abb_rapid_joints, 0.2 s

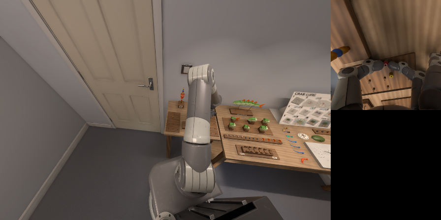R joints 20 55 -30 100 31 44 -44, 459 -375 12, -1 1 -100, 75 -66 -2, 9, tips 0 -18 158, 30 116 164, 0 15 160, -30 112 167. Torso joints 826. Camera 14 134 870, 61 -18 -77, -29 -96 0
MoveAbsJ [20.2,55.0,-29.9,100.1,30.7,44.0,-44.3], vmax, fine, tool0;
g_MoveTo 9.5;
Set_thumb [0.0,-17.6,157.6];
Set_index [30.3,116.3,164.0];
Set_middle [0.0,15.2,159.5];
Set_ring [-30.3,111.6,167.2];
Set_torso [826.1];

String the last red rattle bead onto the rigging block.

MoveAbsJ [19.9,54.2,-30.4,100.3,30.0,44.6,-44.1], vmax, fine, tool0;
g_MoveTo 5.7;
Set_thumb [0.0,-16.7,156.8];
Set_index [30.3,112.1,166.7];
Set_middle [0.0,12.8,158.4];
Set_ring [-30.3,110.5,167.4];
